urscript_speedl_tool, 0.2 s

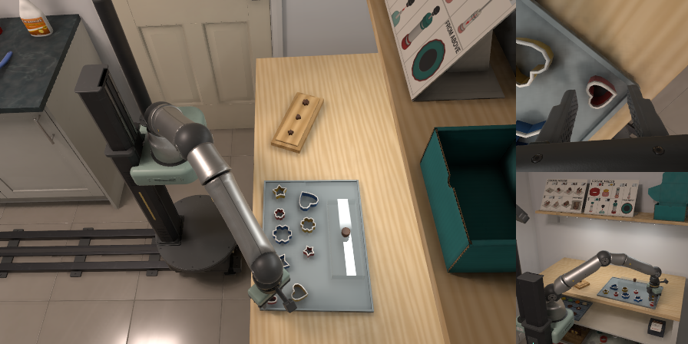R -44 1166 378, 0 100 0, -74 0 -67, 49. Camera 2087, -6 82 57, 100 7 0

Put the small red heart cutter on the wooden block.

speedl(in_tool([0.000, 0.000, 0.032, 0.00, 0.00, 0.00]), a=5)
rq_move(142)
